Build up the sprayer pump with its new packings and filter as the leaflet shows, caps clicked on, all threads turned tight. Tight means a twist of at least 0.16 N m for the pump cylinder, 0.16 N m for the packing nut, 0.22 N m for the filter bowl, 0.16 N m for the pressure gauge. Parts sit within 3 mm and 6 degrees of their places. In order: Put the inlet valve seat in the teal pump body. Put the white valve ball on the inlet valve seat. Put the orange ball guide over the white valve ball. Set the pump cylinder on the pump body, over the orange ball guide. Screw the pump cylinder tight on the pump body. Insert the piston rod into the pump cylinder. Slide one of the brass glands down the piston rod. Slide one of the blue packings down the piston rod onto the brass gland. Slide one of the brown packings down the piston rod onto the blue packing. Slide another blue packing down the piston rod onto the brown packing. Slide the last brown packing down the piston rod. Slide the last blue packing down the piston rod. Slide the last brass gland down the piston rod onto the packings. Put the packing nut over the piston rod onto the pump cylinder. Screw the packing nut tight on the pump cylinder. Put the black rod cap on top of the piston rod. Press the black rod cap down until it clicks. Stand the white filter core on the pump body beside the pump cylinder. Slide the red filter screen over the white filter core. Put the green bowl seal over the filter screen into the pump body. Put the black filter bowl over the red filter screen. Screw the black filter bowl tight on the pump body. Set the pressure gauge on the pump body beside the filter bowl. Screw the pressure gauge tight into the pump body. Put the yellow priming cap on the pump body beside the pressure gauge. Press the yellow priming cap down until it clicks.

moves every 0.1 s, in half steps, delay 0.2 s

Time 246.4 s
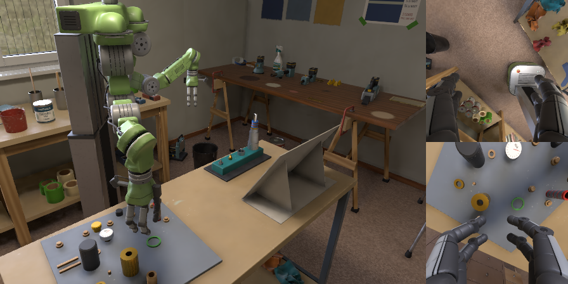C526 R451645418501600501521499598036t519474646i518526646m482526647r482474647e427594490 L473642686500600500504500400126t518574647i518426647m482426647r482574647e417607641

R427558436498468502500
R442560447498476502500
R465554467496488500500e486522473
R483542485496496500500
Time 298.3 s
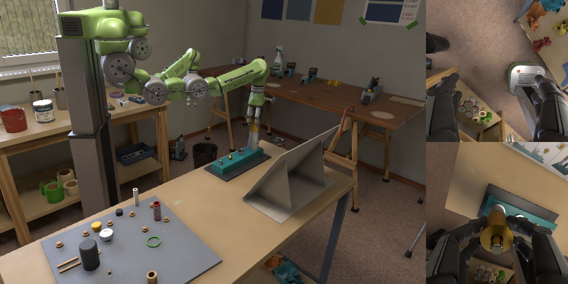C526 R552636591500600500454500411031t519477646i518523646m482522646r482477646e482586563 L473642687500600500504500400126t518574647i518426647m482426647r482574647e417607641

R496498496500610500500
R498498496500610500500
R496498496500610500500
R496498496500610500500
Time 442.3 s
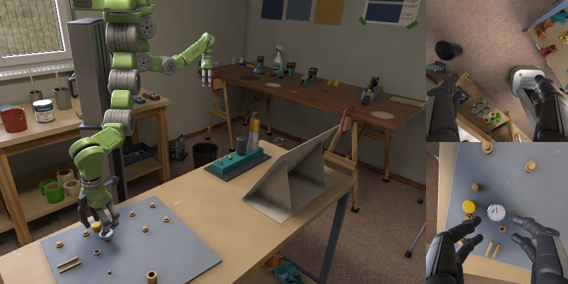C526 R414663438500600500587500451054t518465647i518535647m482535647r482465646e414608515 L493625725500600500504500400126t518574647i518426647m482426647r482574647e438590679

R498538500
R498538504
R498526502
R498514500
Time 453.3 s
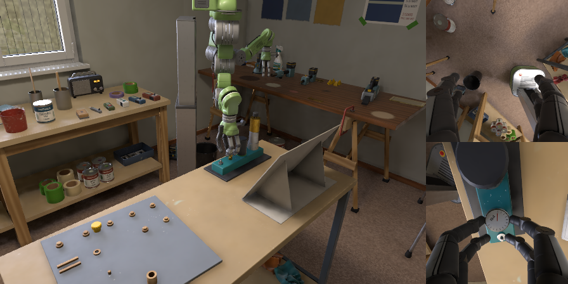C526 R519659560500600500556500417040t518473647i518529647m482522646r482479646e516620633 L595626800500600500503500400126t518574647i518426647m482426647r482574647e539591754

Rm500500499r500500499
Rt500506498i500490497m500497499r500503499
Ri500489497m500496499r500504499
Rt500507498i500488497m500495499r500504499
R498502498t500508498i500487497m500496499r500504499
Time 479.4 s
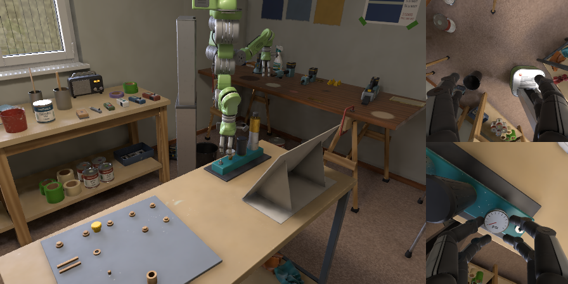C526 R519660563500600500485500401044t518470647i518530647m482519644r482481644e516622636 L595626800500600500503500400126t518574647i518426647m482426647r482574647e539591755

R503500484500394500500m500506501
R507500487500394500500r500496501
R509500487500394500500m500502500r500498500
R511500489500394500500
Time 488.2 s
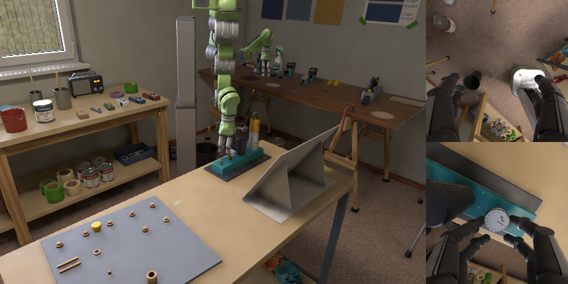C526 R518661564500600500469500405039t518473647i518528647m482520645r482479645e516622637 L595626800500600500503500400126t518574647i518426647m482426647r482574647e539591755

R500500496500498500500t500501500i500499500m500499500r500501500
Rt500499500i500501500
R500500496500496500500t500499500m500499500r500500499
R500500496500490500500t500499500i500502500m500501500r500498500
R499500494500468500500t500498500i500503500m500503500r500497500
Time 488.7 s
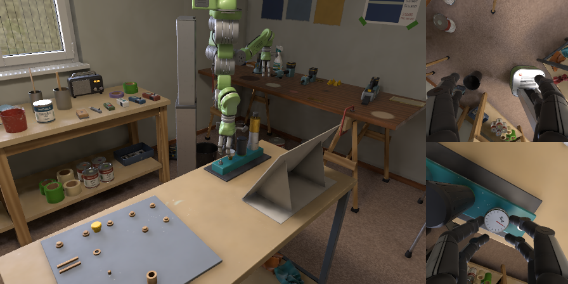C526 R519661564500600500470500405041t518472648i518529647m482522646r482478646e516622637 L595626800500600500503500400126t518574647i518426647m482426647r482574647e539591755

R497500490500440500500t500495499i500506500m500508500r500493500
R497500488500416500500i500504499m500509500r500492500
R499500484500402500500i500502500m500508501r500493501
R501500484500396500500t501500500
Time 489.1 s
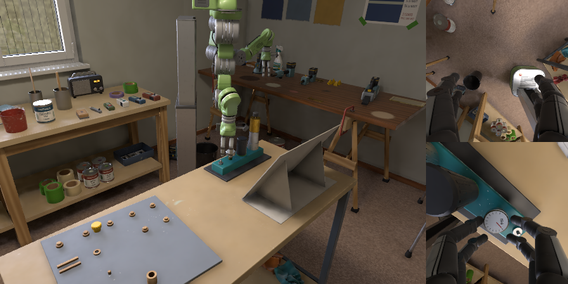C526 R519661562500600500500500400049t518468647i518533647m482526646r482473646e516622635 L595626800500600500503500400126t518574647i518426647m482426647r482574647e539591755

R503498484500396500500t500501500i500499500
R507498487500396500500t500501500r500499500
R511500489500396500500m500501500r500499500
R513500493500396500500
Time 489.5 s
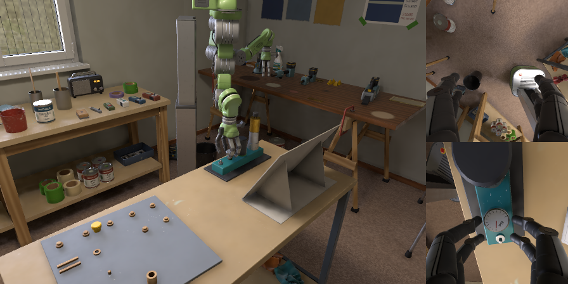C526 R519661559500600500568500427051t518467647i518534647m482532647r482468647e516621633 L595626800500600500503500400126t518574647i518426647m482426647r482574647e539591755

R512500495500398500500
R512500497500408498500
R510500499500424498500
R504498498500456500500
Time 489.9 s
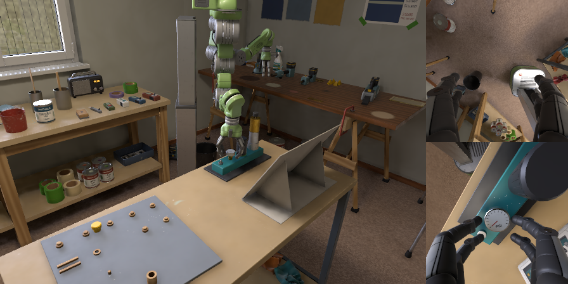C526 R522661558500600500600500492051t518467647i518533647m482533647r482467647e516619631 L595626800500600500503500400126t518574647i518426647m482426647r482574647e539591754

R500500500500484500500
hold
R498500500
hold
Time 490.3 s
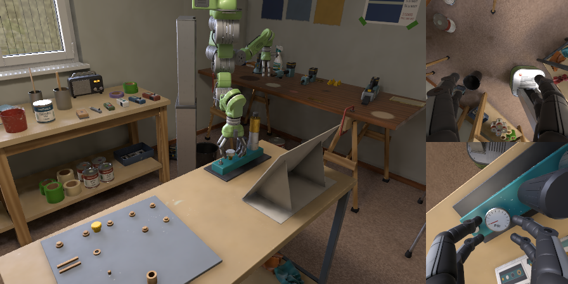C526 R524661557500600500598500520051t518467647i518533647m482533647r482467647e516619631 L595626800500600500503500400126t518574647i518426647m482426647r482574647e539591754

hold
Rt500505500i500495500m500495500r500505500
hold
Rt500505500i500495500m500495500r500505500
Rt500505500i500499500m500495500r500505500
Rt500502499i500495499m500497499r500503499
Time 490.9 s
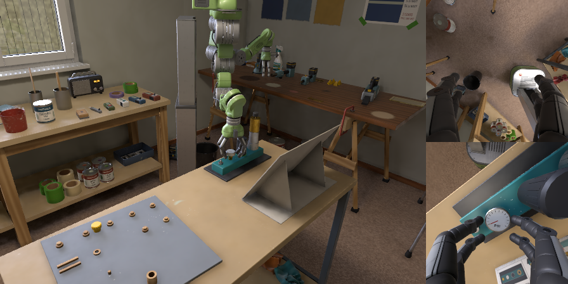C526 R524661557500600500598500519044t518470647i518531647m482530647r482470647e516619631 L595626800500600500503500400126t518574647i518426647m482426647r482574647e539591754

Rt500506498i500488497m500491497r500510497
Rt500511496i500480494m500484495r500516495
Rt500513496i500478494m500483495r500517495
R496498500500516500500t500515496i500476493m500486496r500514496
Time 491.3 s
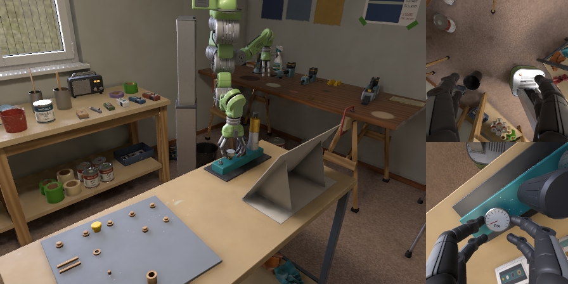C526 R524661557500600500598500519040t518474646i518529647m482524646r482476646e516619631 L595626800500600500503500400126t518574647i518426647m482426647r482574647e539591755

R490498499500544500500t500514497i500478494m500494499r500506499
R486498501500572500500t500512497i500482495m500501501r500499501
R484500503500592500500t500509498i500486497m500507503r500493503
R483500507500602500500t500507498i500489497m500509503r500491503
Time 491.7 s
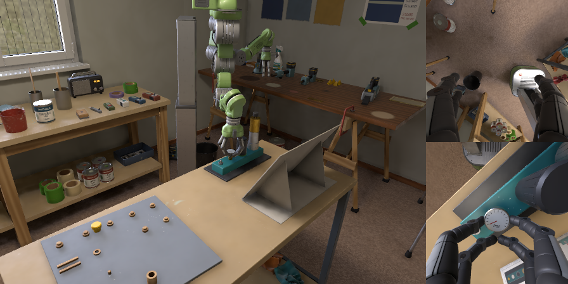C526 R523661557500600500600500505037t518474646i518528647m482508641r482493641e516619631 L595626800500600500503500400126t518574647i518426647m482426647r482574647e539591755

R485500509500606500500t500505499i500491498m500509503r500491503
R487500511500606500500t500504499i500493499m500508502r500492502
R489500513500606500500t500504499i500495499m500506501r500494501
R493500515500606500500m500504501r500495501
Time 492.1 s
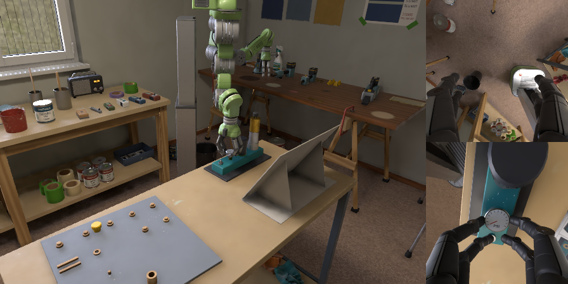C526 R520661559500600500579500439039t518474647i518528647m482516644r482485644e516621632 L595626800500600500503500400126t518574647i518426647m482426647r482574647e539591754

R497500516500606500500t501506499i500493499m500501500r500499500
R499500514500598500500t501509498i500489498m500495499r500505499
R501500512500588500500t501511497i500487497m500493498r500507498
R503500508500562500500t500510497
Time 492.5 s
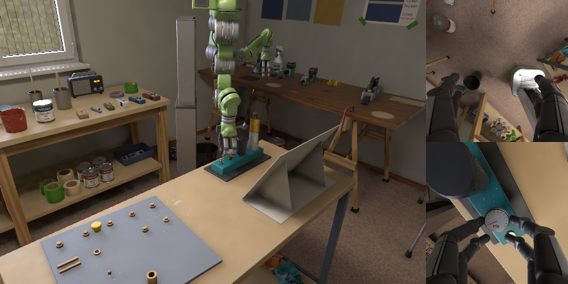C526 R518661561500600500524500403039t518473647i518528647m482521645r482479645e516622635 L595626800500600500503500400126t518574647i518426647m482426647r482574647e539591754

R502500502500530500500t500509498i500490498m500499500r500502500
Rt500507498i500492498m500503501r500498501
Rt500505498i500494498m500505501r500495501
Rt500505499i500495499m500505501r500494501
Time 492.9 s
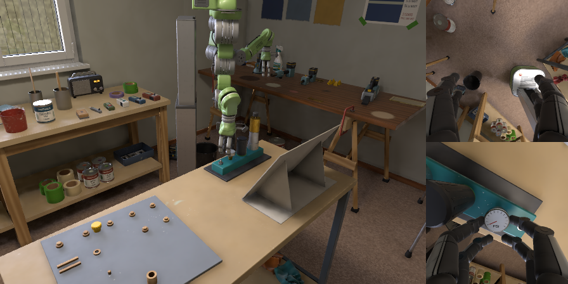C526 R518661564499600500470500405038t518473647i518527647m482515644r482485644e516622637 L595626800500600500503500400126t518574647i518426647m482426647r482574647e539591755

Rt500503499i500497499m500501500r500499500
Rt500501500i500500501m500497499r500503499
R500500498500496498500t500499500i500501500m500498499r500503499
Rt500499500i500502500m500499500r500501500
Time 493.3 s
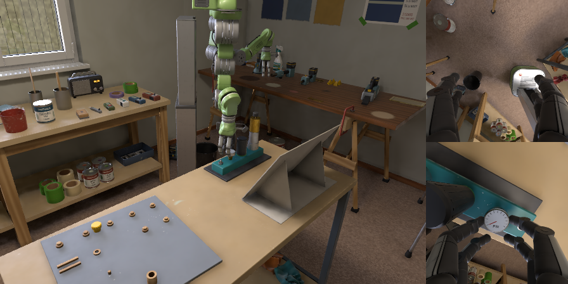C526 R519661564499600500469500405039t518472647i518528647m482520645r482480645e516622636 L595626800500600500503500400126t518574647i518426647m482426647r482574647e539591755

R498500496500482500500t500498500i500502500m500502500r500498500
R497500492500454500500t500498500i500503500m500503500r500497500
R497500488500426500500t500494500i500505500m500512501r500488501
R497500486500408500500t500496500i500503500m500512502r500487502
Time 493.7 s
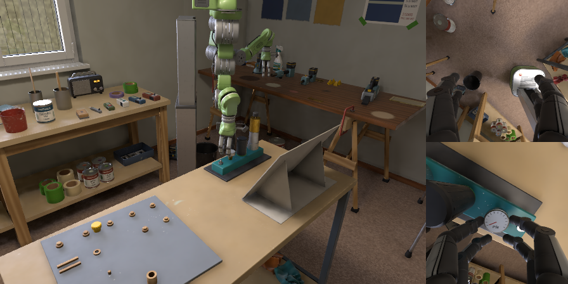C526 R519661564500600500471500404043t518471647i518529647m482518644r482483644e516622636 L595626800500600500503500400126t518574647i518426647m482426647r482574647e539591755

R501500484500400500500t501498500m500511502r500489502
R503500484500398500500i500500499r500494501
R505500484500396500500
R509500487500396500500r500498500
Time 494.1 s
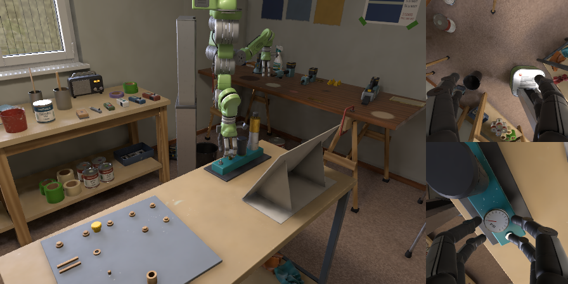C526 R519661561500600500535500406051t518466647i518533647m482530646r482470646e516621634 L595626800500600500503500400126t518574647i518426647m482426647r482574647e539591755

R511498491500396498500t500501500
R513498493500396498500m500501500
R512500495498402500500
R512500499500414500500
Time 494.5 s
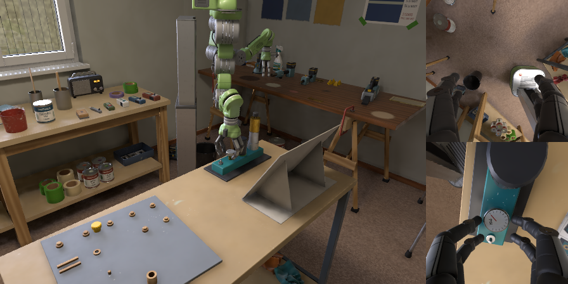C526 R521661558500600500590500456050t519467647i518533646m482532646r482467646e516620631 L595626800500600500503500400126t518574647i518426647m482426647r482574647e539591755

R506500501500440500500
R502500498500472500500
hold
R498498500
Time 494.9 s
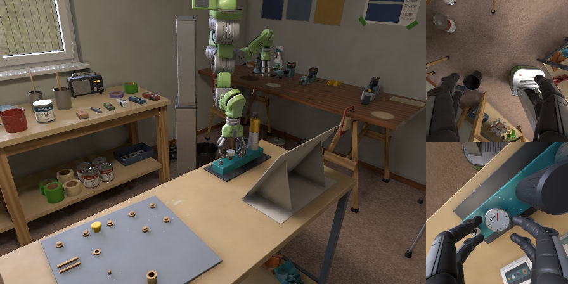C526 R523661557500600500599500511050t519467647i518533646m482533646r482467646e516619631 L595626800500600500503500400126t518574647i518426647m482426647r482574647e539591754

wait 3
Rt500503499i500498500m500498500r500502500
Rt500505499i500495500m500495500r500505500
Rt500505500
Rt500504500i500496500m500495500r500505500
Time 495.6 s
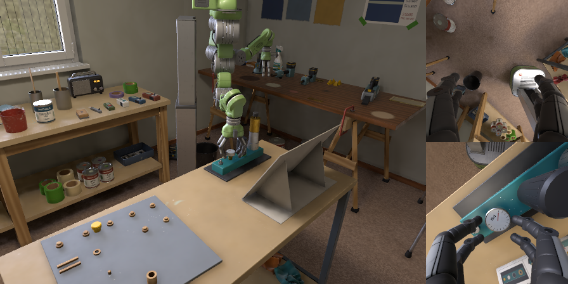C526 R524661557500600500598500518049t519468647i518533646m482533646r482467646e516619631 L595626800500600500503500400126t518574647i518426647m482426647r482574647e539591754

Rt500504500i500501500m500495500r500505500
Ri500495499m500496499r500504499
Rt500508498i500485497m500488497r500512497
Rt500513495i500476493m500481493r500519493
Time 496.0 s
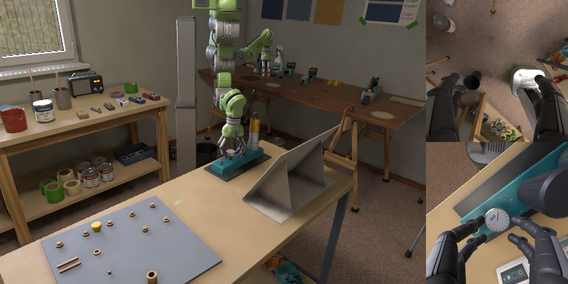C526 R524661557500600500598500518042t519473646i518530647m482527646r482473646e516619631 L595626800500600500503500400126t518574647i518426647m482426647r482574647e539591755

R498500500500504500500t500514495i500475492m500482493r500518493
R494500499500530500500t500516496i500475493m500487496r500513496
R488500499500558500500t500514496i500479494m500498500r500502500
R484500503500582500500t500512497i500483496m500504503r500496503
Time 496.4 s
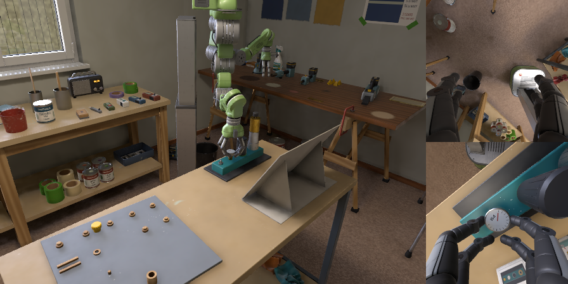C526 R524661557500600500598500517038t519475646i518529646m482513642r482487642e516619631 L595626800500600500503500400126t518574647i518426647m482426647r482574647e539591755

R484500505500598500500t500509498i500487497m500508503r500493503
R483500507500604500500t500507499i500489498m500509504r500491504
R485500511500606500500t500505499i500492499m500509503r500491503
R489500513500604500500t500505499i500494499m500507502r500492502
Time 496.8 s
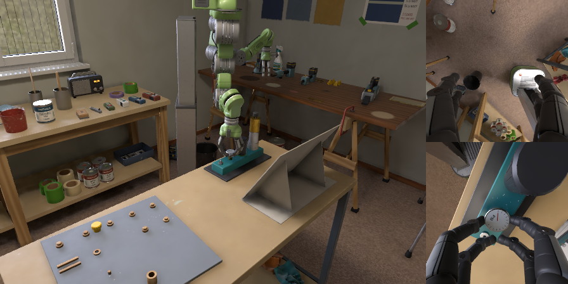C526 R521661558500600500593500463038t519474646i518528647m482510642r482490642e516620631 L595626800500600500503500400126t518574647i518426647m482426647r482574647e539591755

R491502513500604500500t500504499i500495499m500506501r500494501
R495502514500606500500r500496501
R497500516500604500500t500506498i500493498m500501500r500499500
R501500514500592500500t500509498i500489498m500495499r500505499
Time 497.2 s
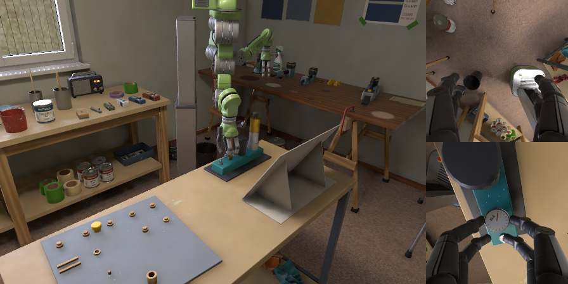C526 R519661560500600500550500414039t519473647i518528647m482519645r482481645e516621633 L595626800500600500503500400126t518574647i518426647m482426647r482574647e539591754

R501502510500576500500t500511497i500486497m500492498r500508498
R502500504500546500500t500512497i500485496m500492498r500509498
Rt500511498i500487497m500496499r500504499
Rt500509498i500490497m500501500r500499500
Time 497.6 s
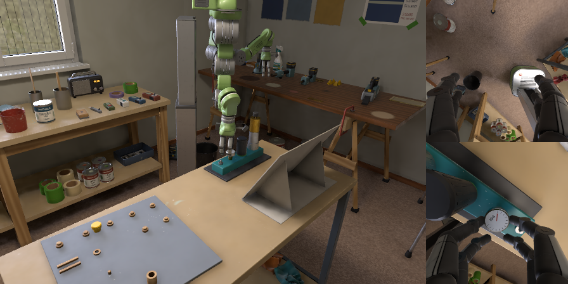C526 R518661564500600500477500403039t518473647i518528647m482517644r482483645e516622636 L595626800500600500503500400126t518574647i518426647m482426647r482574647e539591754

Rt500507498i500492498m500505501r500495501
Rt500505499i500495499m500504501r500496501
Rt500502500i500498500m500499500r500501500
R500500498500498500500t500499500i500501500
